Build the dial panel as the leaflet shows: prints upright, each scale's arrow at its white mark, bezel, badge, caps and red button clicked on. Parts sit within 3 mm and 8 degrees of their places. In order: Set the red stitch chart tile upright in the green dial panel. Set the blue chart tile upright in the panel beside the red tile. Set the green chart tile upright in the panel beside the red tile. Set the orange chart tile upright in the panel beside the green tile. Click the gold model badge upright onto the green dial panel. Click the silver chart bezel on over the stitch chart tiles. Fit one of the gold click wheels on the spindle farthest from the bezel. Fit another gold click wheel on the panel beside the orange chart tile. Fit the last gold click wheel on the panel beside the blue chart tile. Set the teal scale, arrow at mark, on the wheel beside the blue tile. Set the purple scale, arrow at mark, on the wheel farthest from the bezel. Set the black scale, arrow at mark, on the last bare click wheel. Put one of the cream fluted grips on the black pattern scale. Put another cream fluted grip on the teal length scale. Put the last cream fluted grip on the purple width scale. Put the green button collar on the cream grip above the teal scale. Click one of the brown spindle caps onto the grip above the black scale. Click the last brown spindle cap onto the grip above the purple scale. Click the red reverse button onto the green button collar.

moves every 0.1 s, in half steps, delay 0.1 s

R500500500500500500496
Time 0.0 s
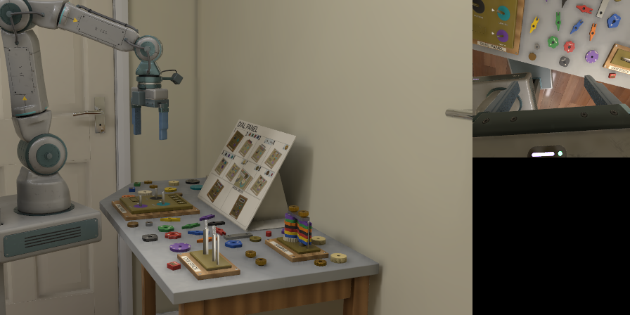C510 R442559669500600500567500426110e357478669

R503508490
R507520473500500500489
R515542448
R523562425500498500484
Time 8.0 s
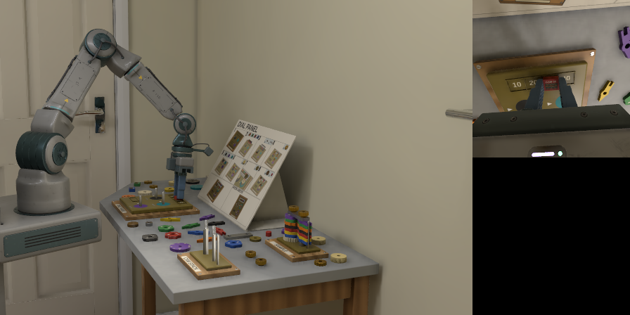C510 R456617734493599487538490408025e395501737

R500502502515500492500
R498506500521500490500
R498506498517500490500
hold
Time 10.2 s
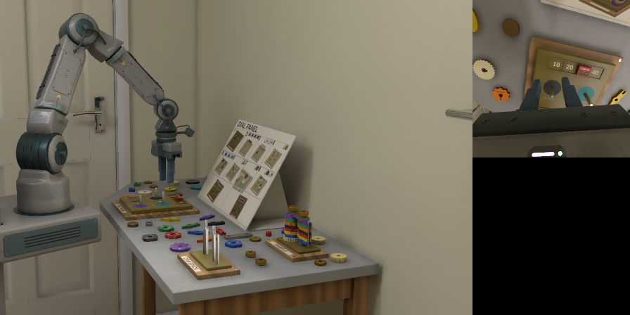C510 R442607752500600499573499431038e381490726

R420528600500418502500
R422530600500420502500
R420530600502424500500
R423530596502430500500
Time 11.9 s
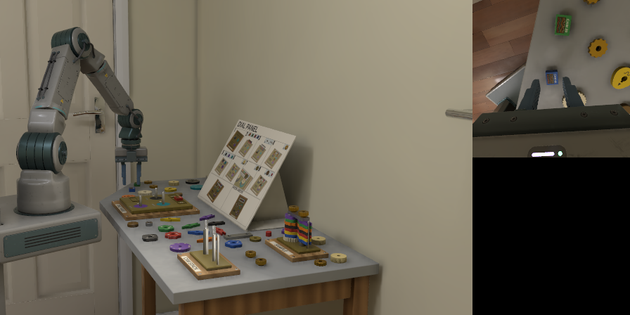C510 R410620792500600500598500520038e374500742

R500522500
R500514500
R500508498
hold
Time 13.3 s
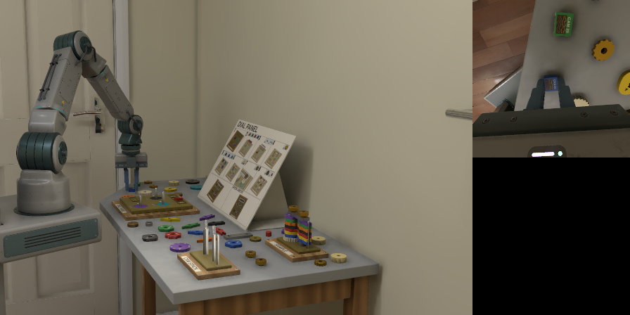C510 R410624792500600500598500519021e374501743

R550454461500498500500
R586466433500494502500
R606478415500492502500
R609482407500490500500
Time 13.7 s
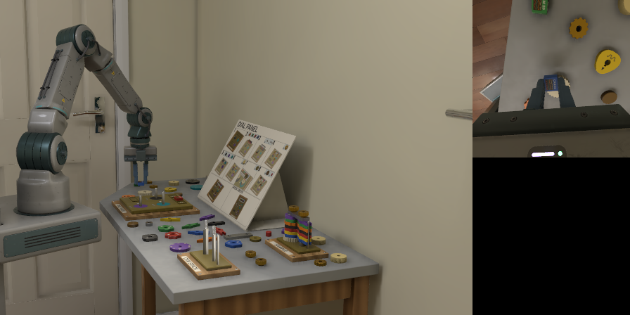C510 R425616781500600500598500522021e382496735

R601484402498488500500e548486461
R594484396498488500500e544486459
R583484387500488500500e539482452
R575482380500488498500
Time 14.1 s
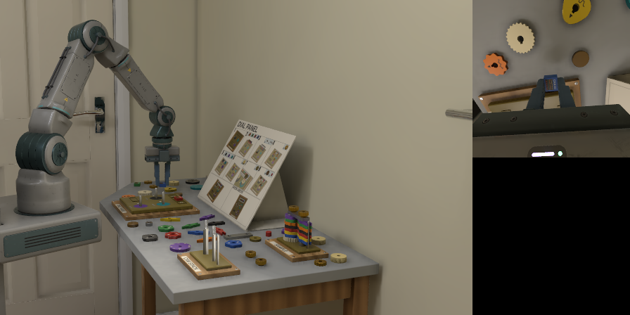C510 R444613760500600500595500530021e391493726

R564484373500488500500
R554486374500490500500
R545496385500492500500
R535504406
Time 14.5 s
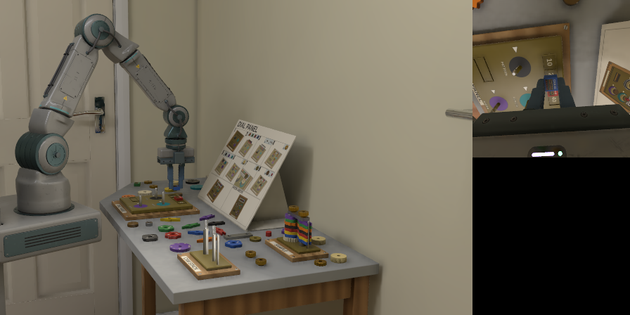C510 R456610735500600501593500537021e398489714

R524516439498496500500
R513520469
R503516490
hold
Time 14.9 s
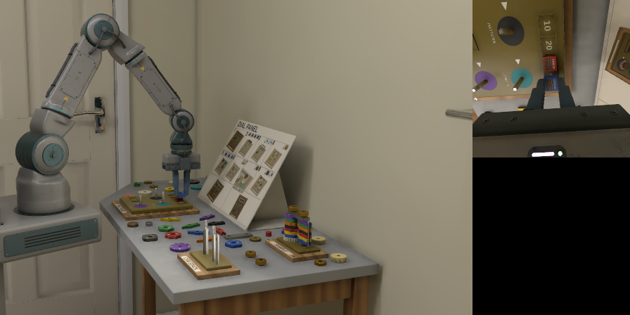C510 R459614727500600500592500538021e402490712

hold
hold
R502504500490500505500
R504508498479502510500
R504514498479502510500
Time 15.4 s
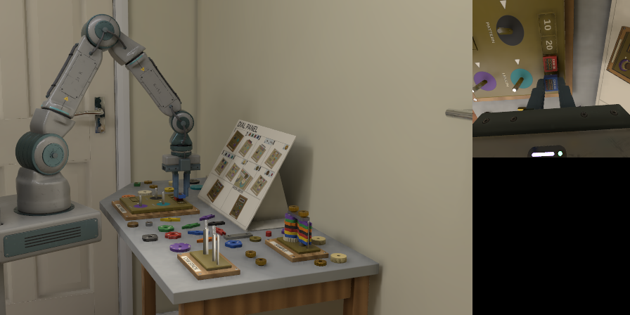C510 R459614727498600496592504538021e403492716

R500514500485502508500
R500510498e504512522
R500506500
R502502504
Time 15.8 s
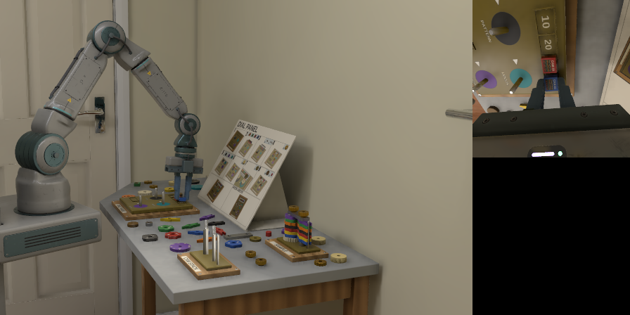C510 R459617727493599487592511536021e404495721

R503500508
R503502506508500495500
R500504504515500490500
R502506500521500488500
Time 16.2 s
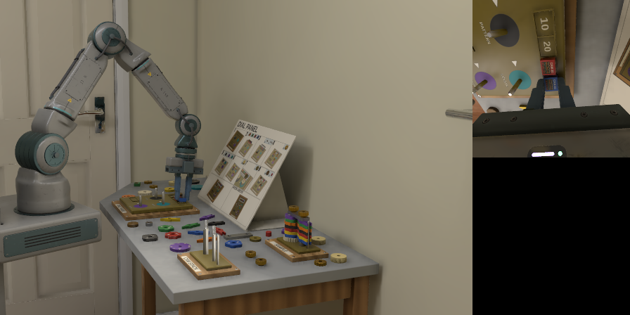C510 R459617727495599489593509537021e404494719

R500506498519500490500
R500504498
hold
hold
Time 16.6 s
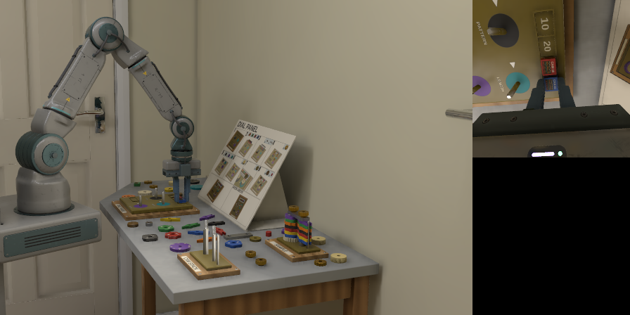C510 R459618727500600500593500537021e404492714

R500500500
hold
R500500500500500500510
hold
hold
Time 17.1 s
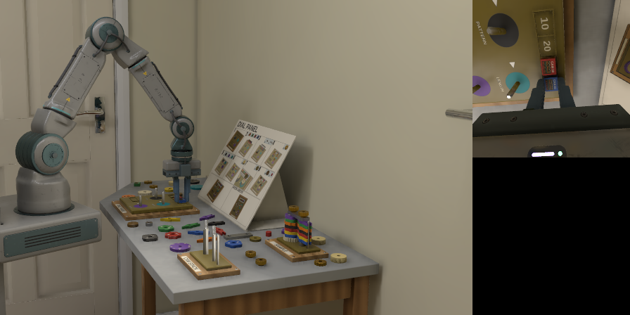C510 R459618727500600500593500537031e404492715

hold
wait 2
R498478504
R491458515
R473450551502504500500
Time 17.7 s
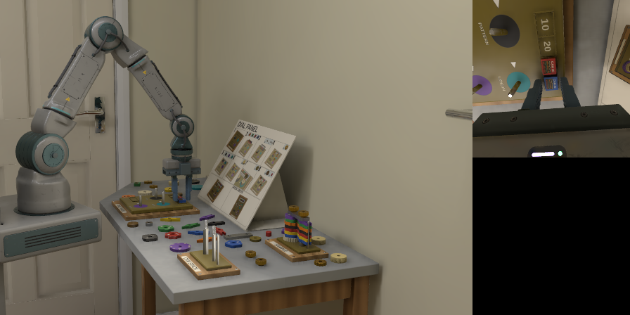C510 R459614728500600500593500537031e402490713

R451462589500508500503
R437482617500512500500
R432502625500514500505e457508553
R432514625500518500500
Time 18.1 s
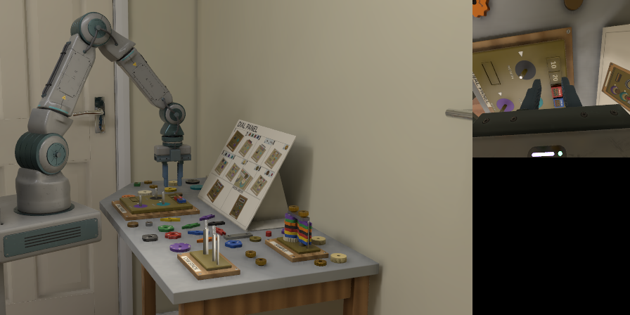C510 R447610749500600500595500530036e392489719

R432516625500518500500
R432516625500518500500
R432516623500518500500
R432518625500518500500
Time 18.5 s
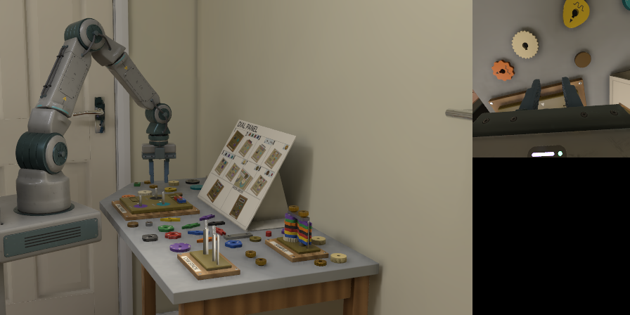C510 R434613774500600499598500518036e385494732

R432516625502518500503e458540566
R434516625502516500500
R434516623502516500500
R440514608500512500500
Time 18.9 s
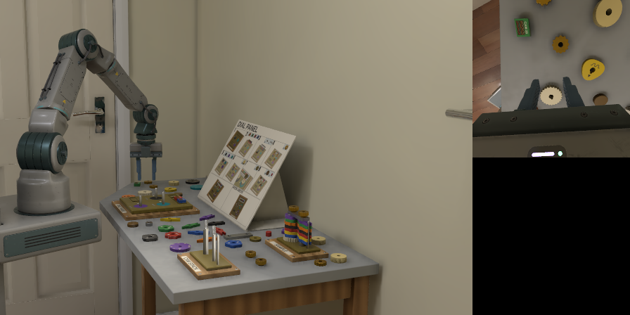C510 R420616799500600500600500506039e377503745

R451512591500508500500
R466508564502504500500
R480506540502504500500
R492502517
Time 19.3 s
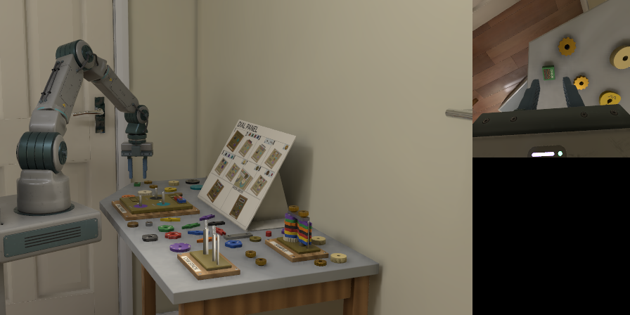C510 R412618813501600500600499502039e373509752

hold
hold
hold
hold
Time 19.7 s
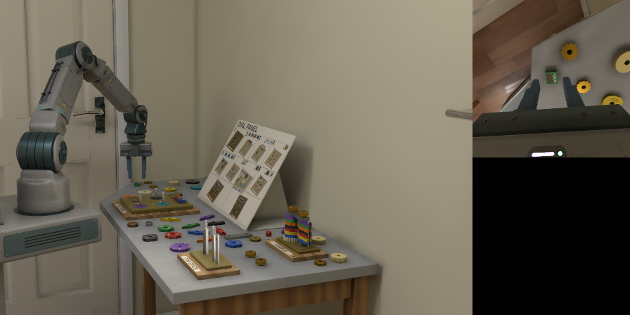C510 R411618813501600500600499501039e373509752

R500508500
R502516500500498502500
R502524500
R502526500500498500500
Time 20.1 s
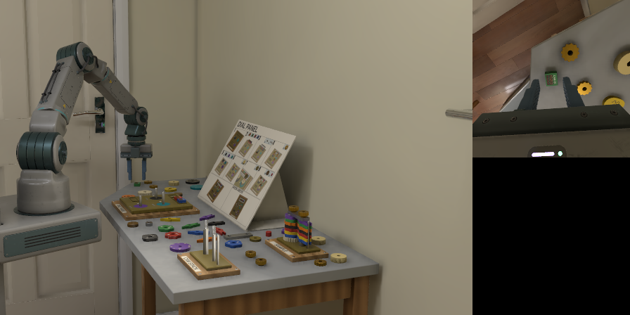C510 R412621814500600500600500502039e374511753

R498522500
R498514500
R500508500
hold
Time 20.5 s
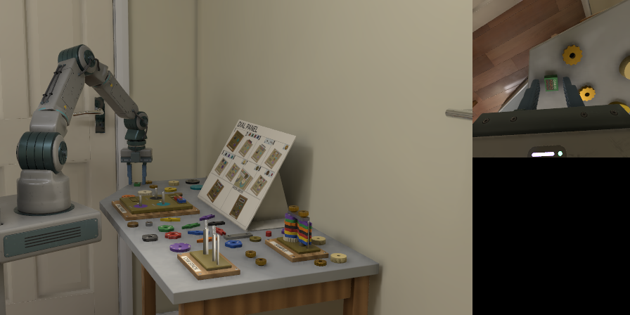C510 R412624814500600500600500503039e374512754

hold
R500500498500500500461
hold
hold
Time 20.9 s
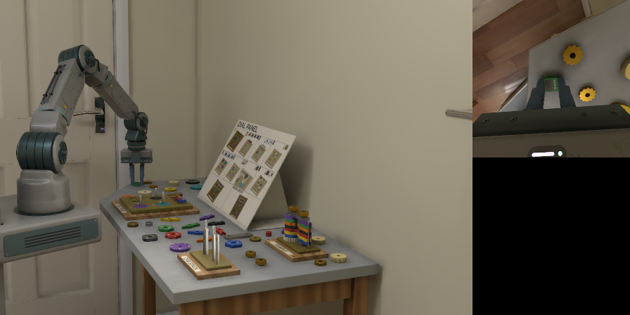C510 R412624813500600500600500503021e374512754

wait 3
R505482493e495490492
R514464479500498500500e496476480
R534460442500494500500
R555470404500490500500
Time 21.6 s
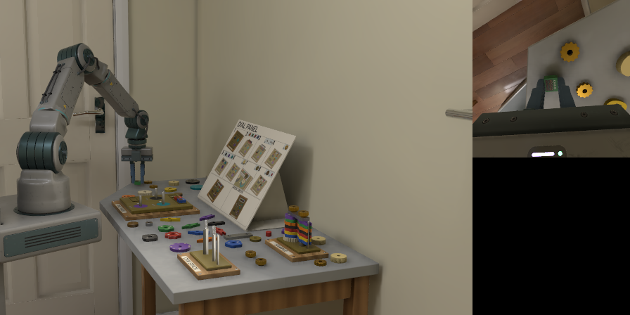C510 R413620811500600500600500504021e375508750

R569478381500486502500
R570480374500482502500
R570482374498480500500
R568482377498480500500e534462438
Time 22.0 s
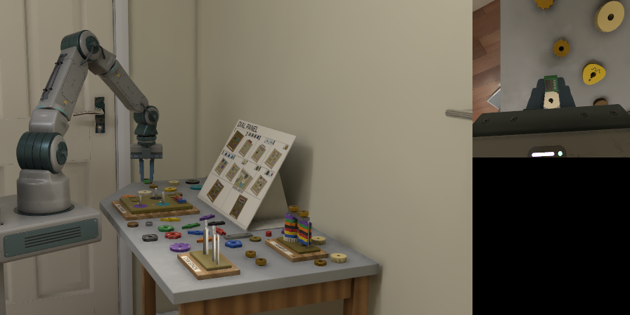C510 R427616788500600501599500514021e384498737

R570482376500478500500e532466441
R570482376500478500500
R570482376500480500500
R569482381498482500500
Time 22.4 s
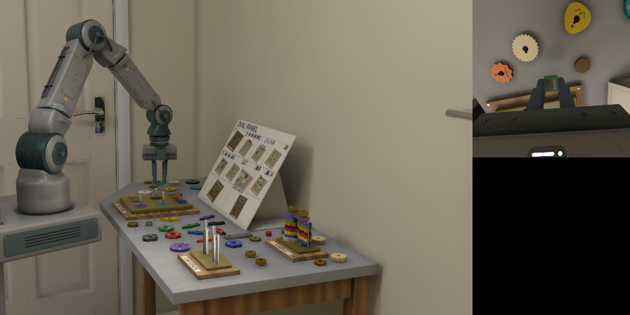C510 R441612763500600501596500529021e391491725

R560492394498486500500
R550504413498490500500
R532516443500494498500
R515520470500496498500
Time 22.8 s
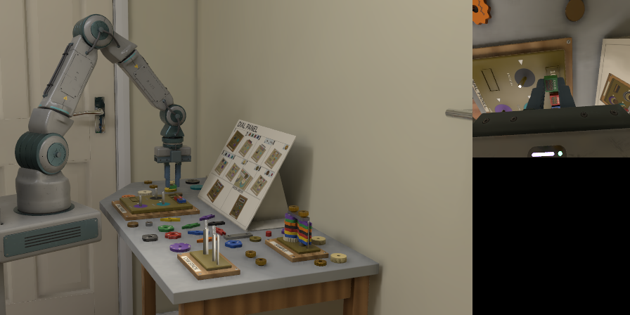C510 R453611743499600500593501537021e397490717

R505514489
R502506498
hold
hold
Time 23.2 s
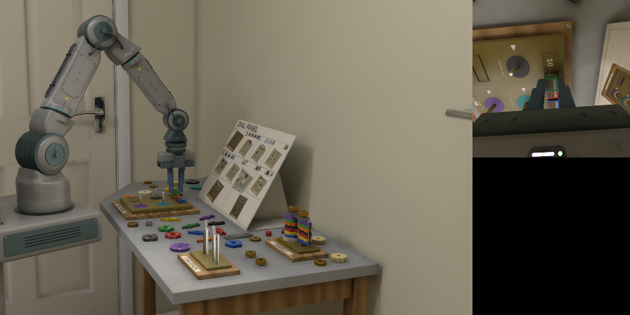C510 R454614741500600500592500538021e398491717

hold
R500504500488500505500
R500510500479502512500
R500516502479502512500
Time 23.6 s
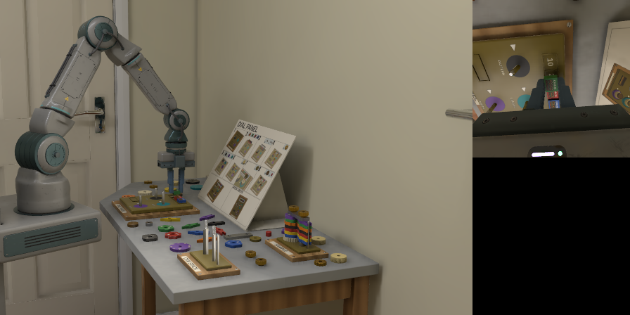C510 R454615741497600493592506538021e399493721

R500514500487500507500
R500510498494500503500
R500506500
R502504504
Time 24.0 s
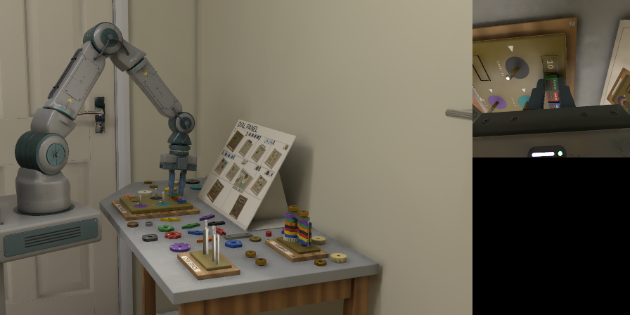C510 R454617741493599487592511537021e401496725

R503500508
R503502506508500495500e496496496
R502502504515500492500
R500506502521500490500
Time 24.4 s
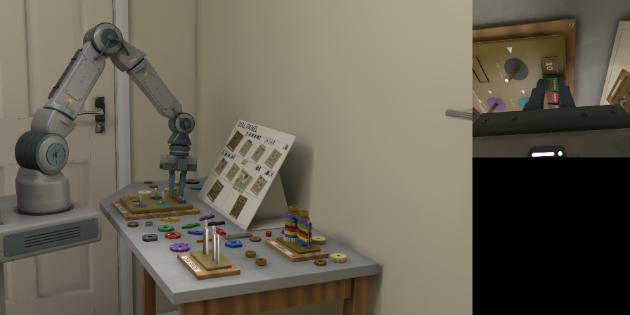C510 R454617741495600491593507537021e401495724

R500506500519500490500
hold
R500502500504500498500
hold
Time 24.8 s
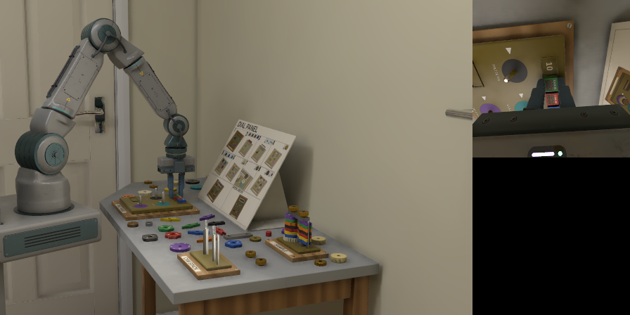C510 R454618741500600500593500537021e401493720

hold
R500502500500500500510
hold
hold
hold
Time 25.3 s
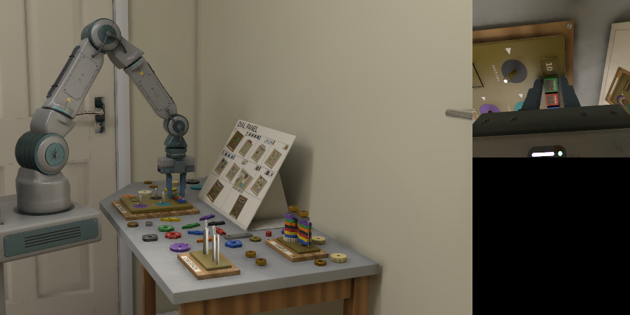C510 R454618741500600500593500537031e401493720

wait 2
R500478502
R503456508500504500503
R513428529500524500500
R524416556500544500504
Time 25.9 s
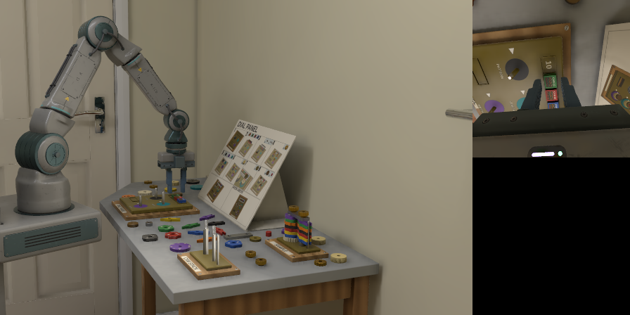C510 R455611743500600500595500532034e397490718

R534420583500564500500
R540436599500576500504
R543454610500586500500e499540572
R546464616500590500500e504554582
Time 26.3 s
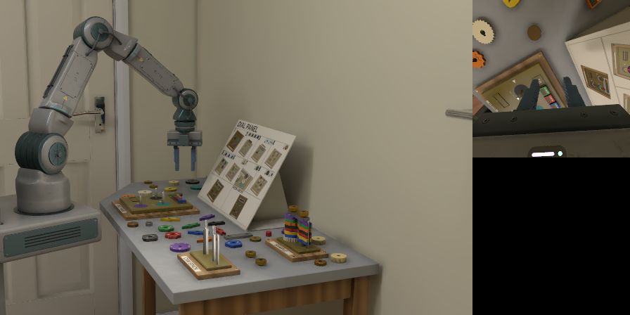C510 R462597762500600500599500483040e394494727

R546470618500592500500
R548474616500592500500
R547474614500588500500
R545478614500580498503
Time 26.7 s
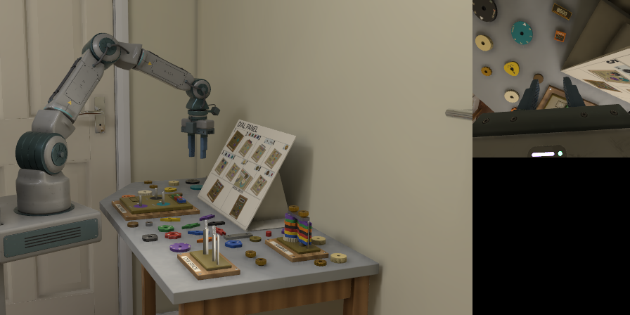C510 R471591785499600499570500428040e398508743

R542488602502564498500
R537500585502548500500
R523512554502530500500
R513518527502516500500
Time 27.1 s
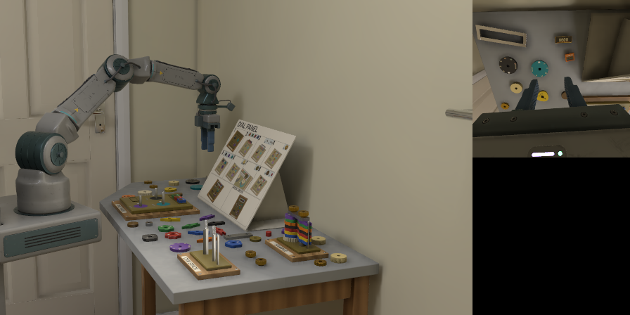C510 R478590802499600499540500408043e407523751

R505512510
hold
hold
hold
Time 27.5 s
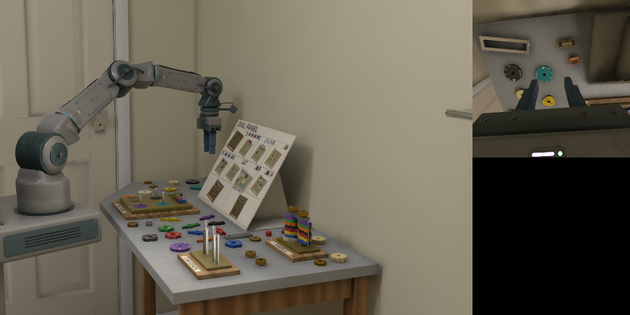C510 R478592803500600500538500407043e408525752

hold
hold
R505512487500516498500
R510524477501534494497
R515538466501560490500
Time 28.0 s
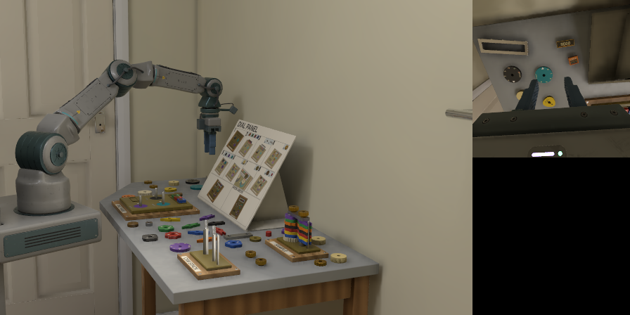C510 R479594801501600500528500404042e406524752

R516544462501578488497e470502519
R518550462499590486500
R517548464497592486500
R515548466495592486500
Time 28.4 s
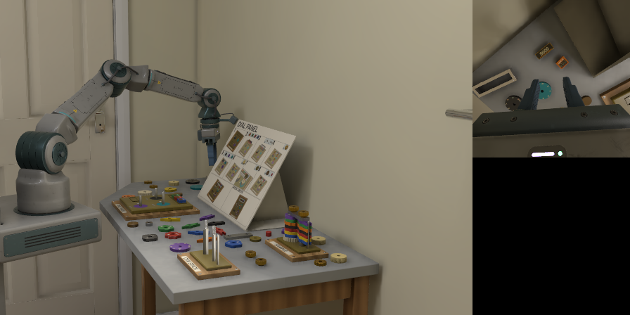C510 R483603794509600497471500404039e401526756

R511550469493590487500
R508552475493582489500
R504550481493568491500
R503540488495548494500e502544520
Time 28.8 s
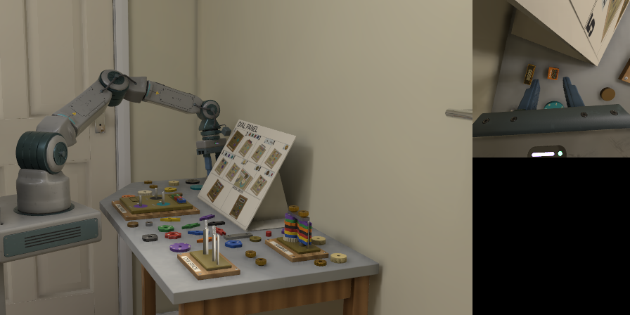C510 R484614789512598486424500435039e400535761

R501530494498530496500e501534514
R500516498498514498500
hold
hold
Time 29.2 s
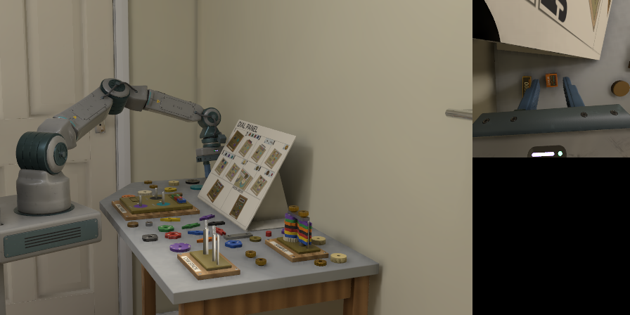C510 R484618788511598482416500446039e400540763

hold
R500508500
R498516500502502500500
R498524500
R498524500
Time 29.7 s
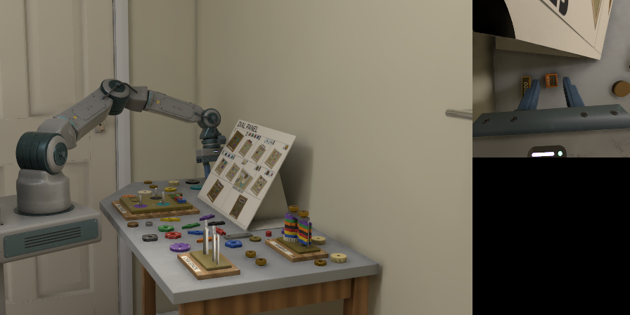C510 R484620788511598483415500447039e400540764

R500520500
R500514500
R500508500
hold
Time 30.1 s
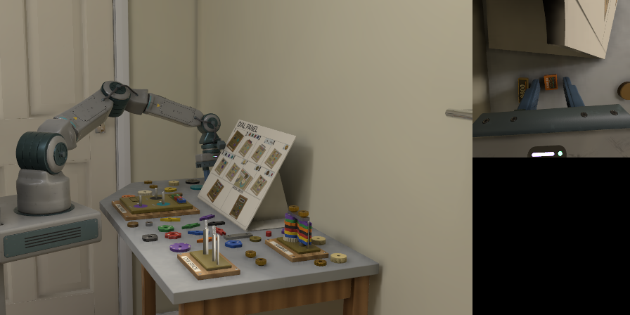C510 R484623788511598483415500447039e400542764

hold
R500500500500500500461
hold
hold
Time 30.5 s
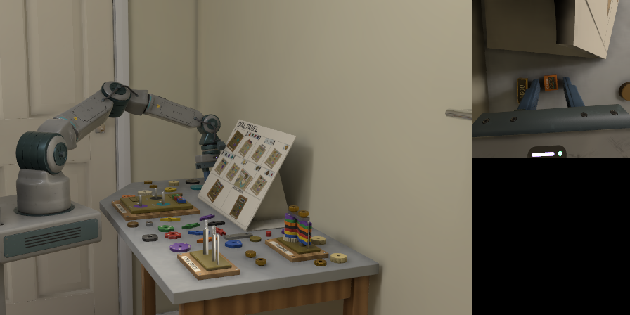C510 R484624788511598483415500447021e400542764

hold
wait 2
R494480497
R479462490
R437454472500504500500
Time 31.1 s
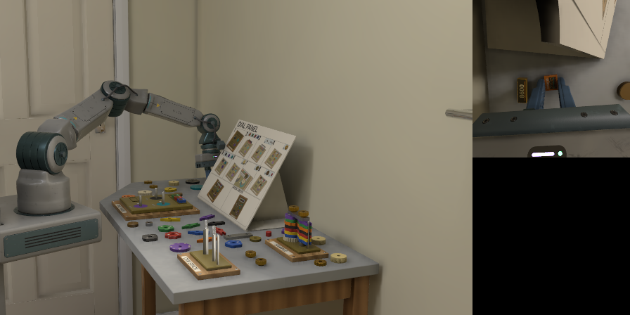C510 R483620788511598483415501447021e398539764

R397462454500508502500e400426500
R379464434498512500500
R389462415498514500500
R415468390498516500500
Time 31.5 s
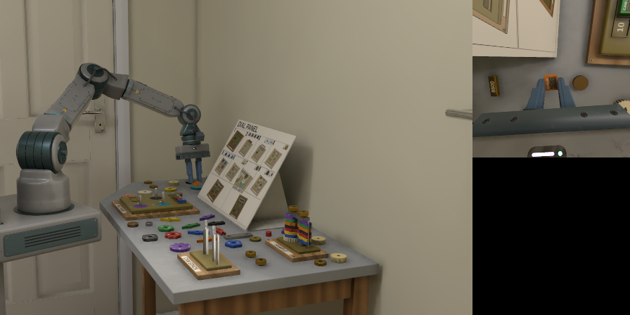C510 R462613775510598482412501453021e378523762

R439476373500516502500
R458490378498512502500
R470504396498508502500e483466474
R481516434498506500500
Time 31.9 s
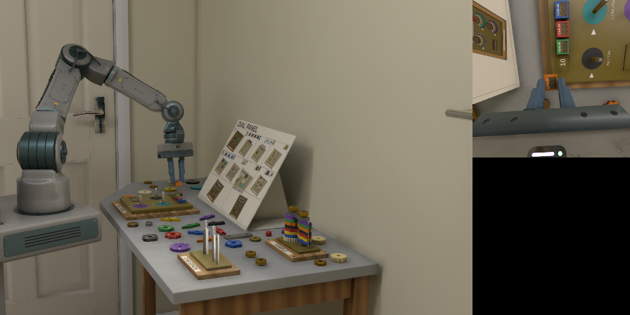C510 R452610752508598482408500460021e370511754

R492520465
R499514486
hold
hold
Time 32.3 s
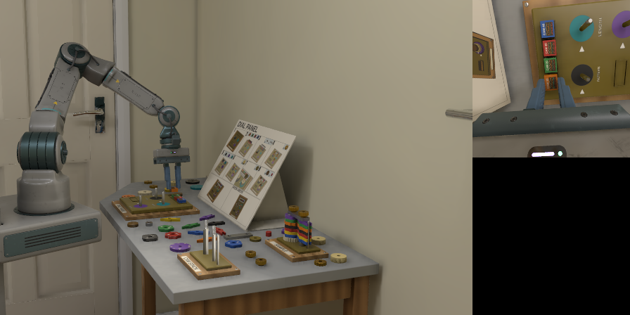C510 R451613748508598481408500462021e371511754

hold
R498508500488502505500
R496514498479502510500
R498516500479500512500
R500514500487500507500
